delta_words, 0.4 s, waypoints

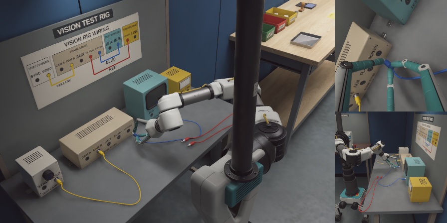R -158 965 1088, -54 69 48, 52 72 -46, 15, tips 0 -27 200, 7 2 198, -8 3 198. Base. Camera 1010, -1 60 80, 100 2 0

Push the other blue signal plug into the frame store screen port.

R right 0 tipaway 0 open 4t500500500i482499493m517498494 B500500500
